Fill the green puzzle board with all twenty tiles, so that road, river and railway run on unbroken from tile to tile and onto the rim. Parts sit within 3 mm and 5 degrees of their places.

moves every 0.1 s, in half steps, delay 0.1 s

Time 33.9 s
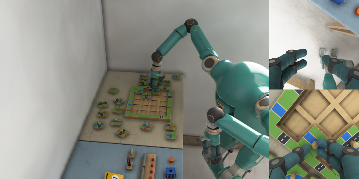C534 R528785684499600500421499438014t500483646i512514647m488514647e586689714 L577763506500600500465500594027t500523645i512479646m488479646e632714455

R477478560
R469494584
R461500605501498498500
R459502616e485522507
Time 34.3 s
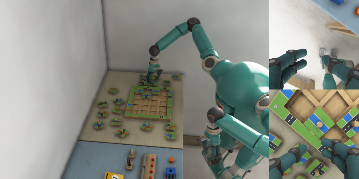C534 R524779696499600500421499438026t500478646i512521647m488521647e588687714 L577763506500600500465500594027t500523645i512479646m488479646e632714455

R458502620
R456502619
R463508606
R467518590
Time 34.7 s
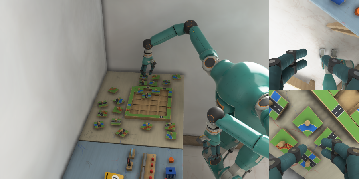C534 R514780724500600499422500438027t500478646i512522647m488521647e581694715 L577763506500600500465500594027t500523645i512479646m488479646e632714455

R476526564
R486528539
R494518518
hold
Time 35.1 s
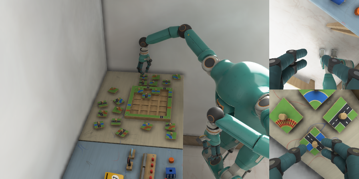C534 R510784736500600499422500438027t500478646i512522647m488521647e575699714 L577763506500600500465500594027t500523645i512479646m488479646e632714455

hold
hold
R500512500t500505500i500495500m500494500
R502524501
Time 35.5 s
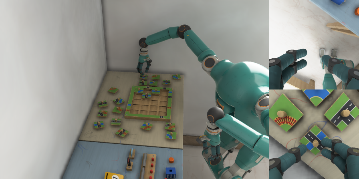C534 R510785737500600500422500438026t500478646i512521647m488521647e574699714 L577763506500600500465500594027t500523645i512479646m488479646e632714455

R502526501t500505500i500495500m500494500
R500520500t500505500i500495500m500494500
R500512500t500505500i500495500m500494500
R500506500t500505500i500495500m500494500
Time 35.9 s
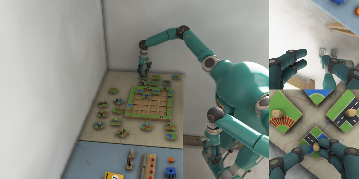C534 R510790737500600500422500438014t500484646i512516647m488515647e573701714 L577763506500600500465500594027t500523645i512479646m488479646e632714455

R500504500t500505500i500495500m500494500
R500502500t500505500i500495500m500494500
Rt500501500i500494500m500497500
Rt500502499i500498499m500497499
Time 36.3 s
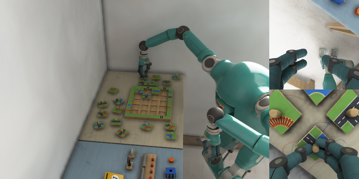C534 R510791737500600500422500438003t500489646i512511647m488508647e573701714 L577763506500600500465500594027t500523645i512479646m488479646e632714455

Rt500503498
R500496500
R500484500m500499499
R500470497500502500500
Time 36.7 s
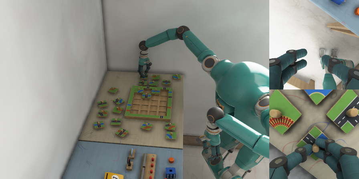C534 R510791737500600500422500438002t500489645i512510647m488507647e573701714 L577763506500600500465500594027t500523645i512479646m488479646e632714455

R501458486500514500500
R503454468500528500500
R505458442500550500500
R506464416500570500500
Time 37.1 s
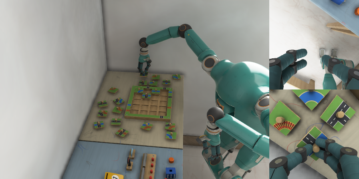C534 R510783733500600500416500446002t500490645i512511647m488508647e577697714 L577763506500600500465500594027t500523645i512479646m488479646e632714455

R508478403498584499500
R510488397498592499500e504464484
R512494395498594499500e493454473
R512498398498592499500e486456468
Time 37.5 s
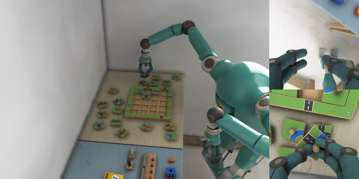C534 R512777711500600500401500510002t500490645i512511647m488508647e580688711 L577763506500600500465500594027t500523645i512479646m488479646e632714455

R508498400500588500500e484470474
R508500407498582499500
R507506426498566499500
R505516452498546499500
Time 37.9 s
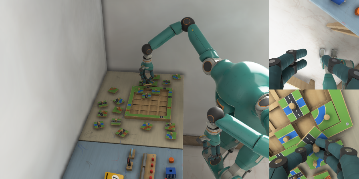C534 R514777690500600500425500566002t500490645i512511647m488508647e577684707 L577763506500600500465500594027t500523645i512479646m488479646e632714455

R501528474498526499500
R500538490
R501534498t500501500i500497499
R500518500
